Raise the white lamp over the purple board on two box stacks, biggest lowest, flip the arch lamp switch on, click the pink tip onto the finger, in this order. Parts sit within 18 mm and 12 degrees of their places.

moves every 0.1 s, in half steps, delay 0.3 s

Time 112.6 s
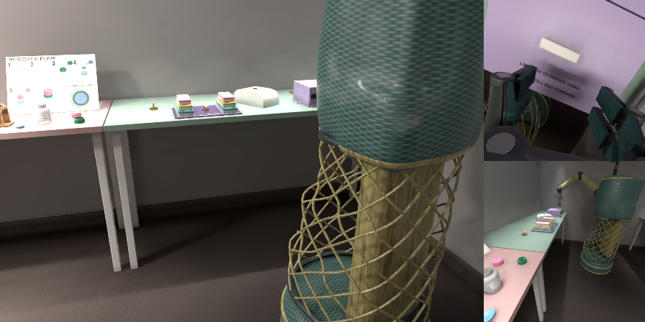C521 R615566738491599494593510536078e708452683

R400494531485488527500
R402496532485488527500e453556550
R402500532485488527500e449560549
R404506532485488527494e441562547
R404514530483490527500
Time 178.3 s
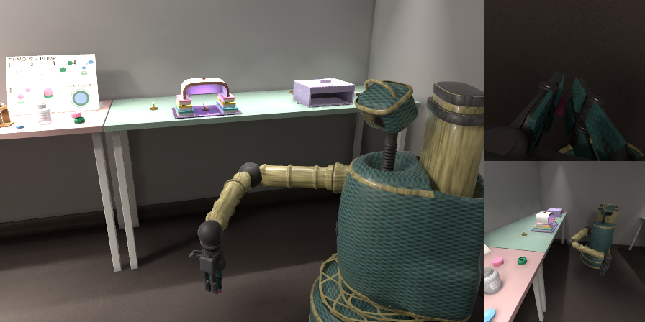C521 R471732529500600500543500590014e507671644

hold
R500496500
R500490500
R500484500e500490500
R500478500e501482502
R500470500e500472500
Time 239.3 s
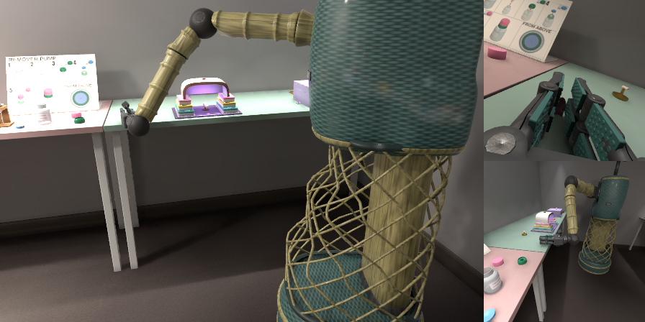C521 R367601661452501588588500548014e462507644

hold
hold
hold
R502500500500500500518
hold
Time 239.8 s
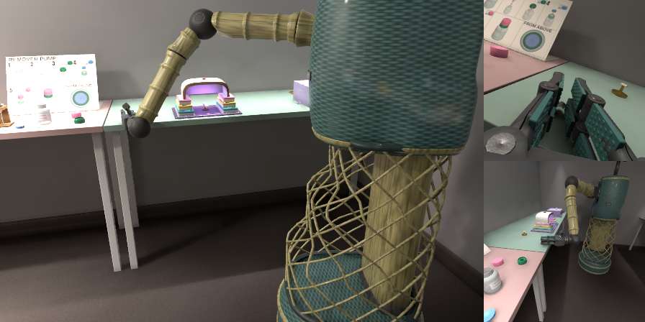C521 R368603659452500587587500548013e461508643

hold
hold
hold
hold
hold
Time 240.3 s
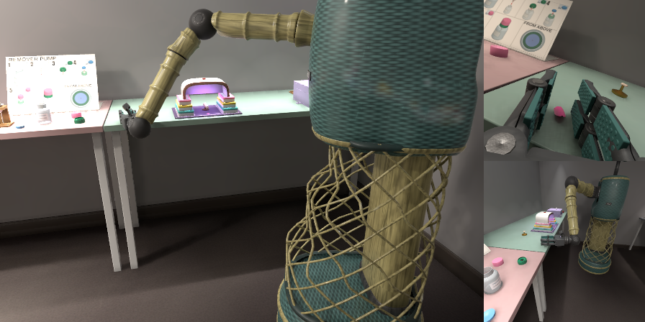C521 R368603659452500587587500549031e461508643

hold
hold
R500500500
hold
hold
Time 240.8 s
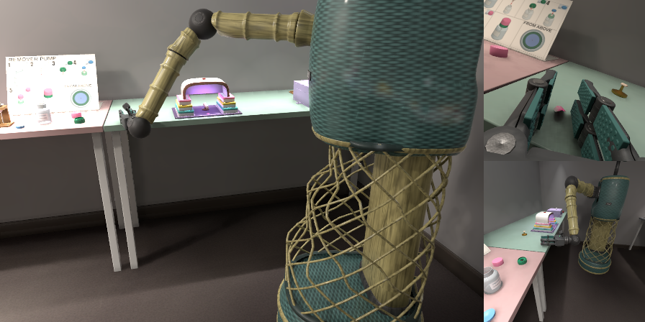C521 R368603659452501587587500548031e461508643

hold
hold
hold
hold
hold
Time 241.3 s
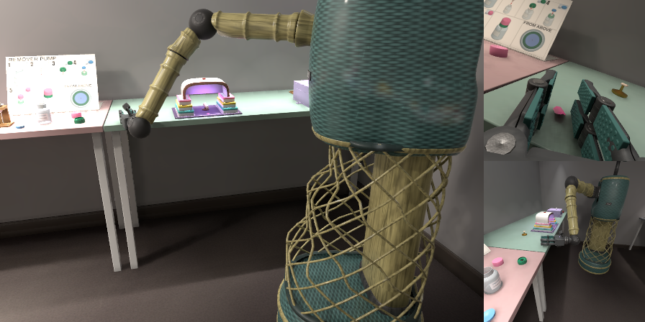C521 R368603659452501587587500548031e461508643

hold
hold
hold
hold
hold
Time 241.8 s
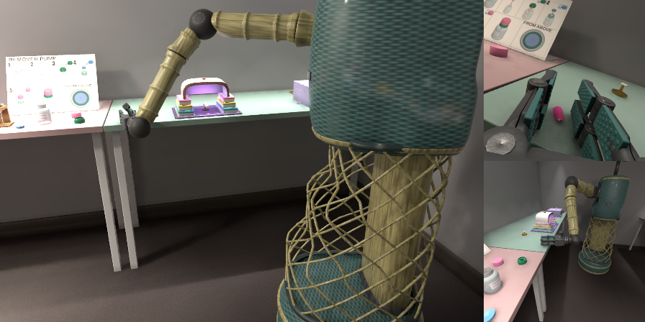C521 R368603659452501587587500548031e461508643

hold
hold
hold
hold
hold
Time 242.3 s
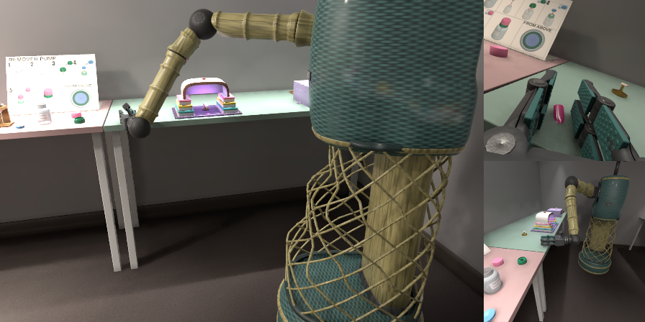C521 R368603659452501587587500548031e461508643

hold
hold
hold
hold
hold
